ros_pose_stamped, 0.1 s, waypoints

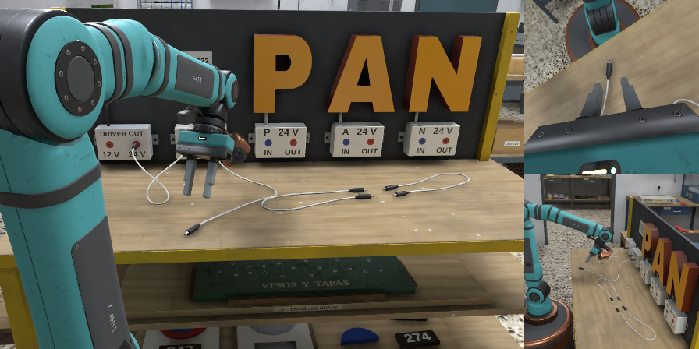R 358 -210 73, -42 33 -85, 61 79 1, 32. Camera -458 -14 440, 86 -36 -37, -38 -92 1
pose: {position: {x: 0.3584, y: -0.2104, z: 0.0726}, orientation: {x: -0.307, y: -0.910, z: -0.091, w: 0.262}}
gripper: {position: 0.0319}

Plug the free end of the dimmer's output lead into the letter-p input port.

pose: {position: {x: 0.3529, y: -0.2087, z: 0.0585}, orientation: {x: -0.285, y: -0.918, z: -0.083, w: 0.264}}
